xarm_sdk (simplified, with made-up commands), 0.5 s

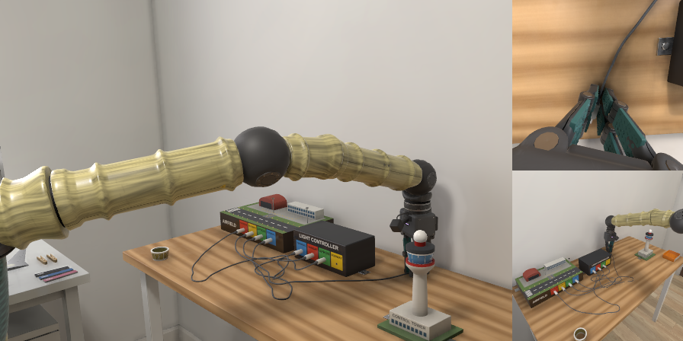R 945 -629 24, 1 1 -100, 55 84 1, 10. Camera -357 -1248 594, 74 64 -21, 65 -76 -5
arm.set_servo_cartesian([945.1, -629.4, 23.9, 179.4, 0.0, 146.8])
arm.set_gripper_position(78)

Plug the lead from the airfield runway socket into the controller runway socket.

arm.set_servo_cartesian([899.6, -591.3, 64.7, 179.4, 0.1, 146.8])
arm.set_gripper_position(0)
